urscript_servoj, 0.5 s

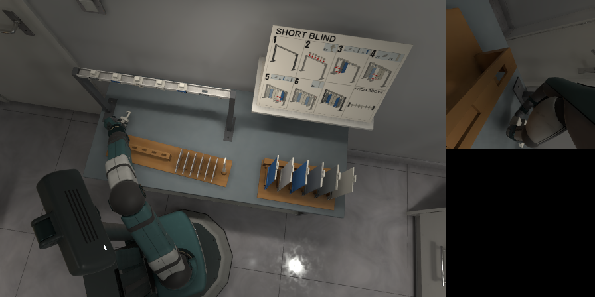R joints -98 39 98 -6 -51, -18 663 32, 41 41 -81, -72 69 -2, 6, tips 15 32 124, 15 62 125, 6 44 69. Torso joints 474. Base. Camera 240 66 1316, 10 25 -96, 95 -32 1
servoj([-1.7131, 0.6869, 1.7073, -0.1062, -0.8869])
rq_move(239)
set_thumb([0.015, 0.032, 0.124])
set_index([0.015, 0.062, 0.125])
set_middle([0.006, 0.044, 0.069])
set_torso([0.474])
set_base([0.000, 0.000, 0.0000])

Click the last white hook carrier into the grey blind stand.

servoj([-1.7129, 0.5790, 1.6911, 0.0173, -0.8870])
rq_move(255)
set_thumb([0.015, 0.038, 0.123])
set_index([0.016, 0.055, 0.123])
set_middle([0.006, 0.044, 0.066])
set_base([0.000, 0.000, 0.0004])
